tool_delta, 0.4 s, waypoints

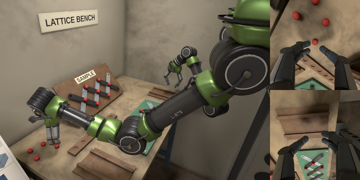R 274 517 1073, 1 100 0, 89 -1 -45, 35, tips 0 -26 145, 12 25 146, -12 26 147. L -318 577 593, 4 100 -8, -21 9 97, 24, tips 0 21 145, 12 -20 146, -12 -20 146. Base. Camera 613, 2 47 88, 100 -5 0

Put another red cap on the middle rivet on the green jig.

R500500500500500500501t500500500i500499500m500500500 L502501527499502500501t500499500i500500500m500500501 B500500500
